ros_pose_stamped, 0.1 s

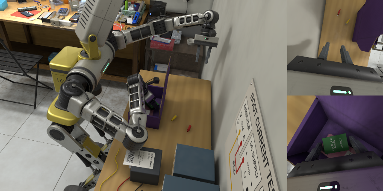R 329 64 29, 35 37 -86, 73 -69 0, 89. L 540 207 239, 0 -44 -90, -100 1 0, 36. Base. Camera 458 -879 878, -14 75 -65, 97 22 5
right_pose: {position: {x: 0.3287, y: 0.0643, z: 0.0293}, orientation: {x: -0.885, y: -0.381, z: -0.245, w: 0.104}}
right_gripper: {position: 0.0891}
left_pose: {position: {x: 0.5395, y: 0.2070, z: 0.2390}, orientation: {x: 0.686, y: -0.692, z: 0.158, w: 0.159}}
left_gripper: {position: 0.0358}
base: {forward: 0.0000, left: 0.0000, turn_left: 0.000}

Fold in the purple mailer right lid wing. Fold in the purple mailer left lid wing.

right_pose: {position: {x: 0.3287, y: 0.0643, z: 0.0328}, orientation: {x: -0.885, y: -0.381, z: -0.245, w: 0.105}}
left_pose: {position: {x: 0.5395, y: 0.2069, z: 0.2390}, orientation: {x: 0.686, y: -0.692, z: 0.158, w: 0.159}}
